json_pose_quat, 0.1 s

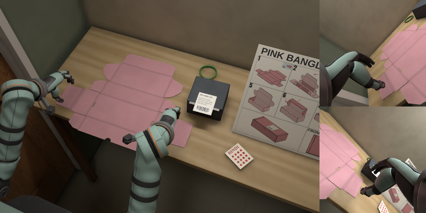R 510 -178 911, 25 0 -97, 97 1 25, 56, tips 13 5 105, 18 74 105, 3 74 105. L 508 182 911, 25 0 -97, -97 0 -25, 56, tips 13 -5 105, 18 -74 106, 4 -74 105. Base. Camera 70 -379 1743, 49 26 -83, 40 -92 -5
{"right": {"position": [0.510, -0.178, 0.911], "rotation": [0.090, 0.699, 0.703, 0.091], "gripper": 0.056, "thumb": [0.013, 0.005, 0.105], "index": [0.018, 0.074, 0.105], "middle": [0.003, 0.074, 0.105]}, "left": {"position": [0.508, 0.182, 0.911], "rotation": [0.088, -0.702, 0.701, -0.091], "gripper": 0.056, "thumb": [0.013, -0.005, 0.105], "index": [0.018, -0.074, 0.106], "middle": [0.004, -0.074, 0.105]}, "base": [0.000, 0.000, 0.000]}

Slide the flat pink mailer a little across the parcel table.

{"right": {"position": [0.509, -0.178, 0.899], "rotation": [0.091, 0.700, 0.703, 0.090], "thumb": [0.012, 0.005, 0.105], "index": [0.018, 0.073, 0.105]}, "left": {"position": [0.508, 0.182, 0.899], "rotation": [0.089, -0.702, 0.701, -0.091], "index": [0.018, -0.073, 0.106]}}
